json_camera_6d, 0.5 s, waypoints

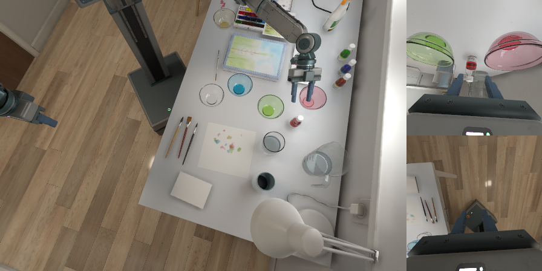R -475 -43 616, 5 27 96, -97 -23 12, 36. L 403 -150 840, 6 92 39, 100 -6 -1, 51. Camera 887, -6 -27 -96
{"right": {"position": [-0.475, -0.043, 0.616], "rotation": [-0.254, 0.935, -0.246, -0.966, -0.231, 0.118], "gripper": 0.036}, "left": {"position": [0.403, -0.150, 0.840], "rotation": [-0.016, -0.391, 0.920, 0.998, -0.061, -0.008], "gripper": 0.051}}

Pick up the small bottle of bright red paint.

{"right": {"position": [-0.475, -0.043, 0.616], "rotation": [-0.754, 0.644, -0.132, -0.654, -0.718, 0.238], "gripper": 0.036}, "left": {"position": [0.394, -0.124, 0.842], "rotation": [0.023, -0.363, 0.931, 0.998, -0.053, -0.046], "gripper": 0.051}}
